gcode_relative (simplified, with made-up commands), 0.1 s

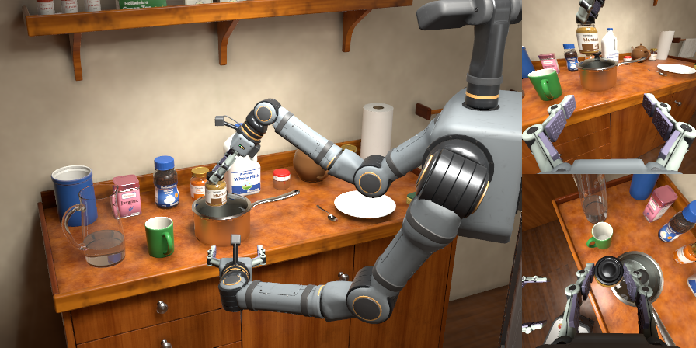R 724 -174 243, 59 20 -78, 33 -95 1, 49. L 603 -30 107, 40 -91 -9, -91 -41 0, 106. Camera 4 1212 925, 36 -84 -40, -92 -39 -1

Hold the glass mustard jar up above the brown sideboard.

T1 G91 G1 X-12.9 Y12.7 Z-13.8 A0.1 B0.1 C1.7 S40.0
